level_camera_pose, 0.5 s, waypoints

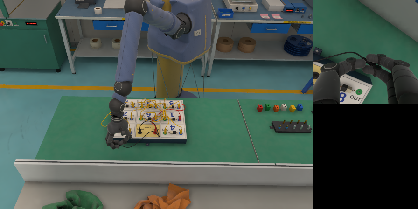R -191 1121 863, -3 99 -17, -90 -10 -42, 0, tips 0 -11 159, 15 10 162, -15 2 157. Base. Camera 1194, 1 68 73, 100 -2 0
R452780466497599483410490458000t500500500i500500500m500500500 B500500500

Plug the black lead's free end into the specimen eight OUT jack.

R453791463482598499417484446000t500508495i500488494m500500501
